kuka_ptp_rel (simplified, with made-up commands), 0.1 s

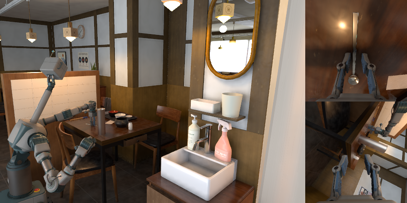R joints 28 53 48 118 119 -87 36, 455 -382 85, 52 80 -31, -17 45 88, 43. L joints 136 -18 103 43 74 96 91, 746 250 15, 0 0 -100, 91 41 0, 28. Torso joints 43. Base. Camera -193 -1904 728, 62 76 -20, 78 -63 1

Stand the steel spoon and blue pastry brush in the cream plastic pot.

L: GRIP(0.4)
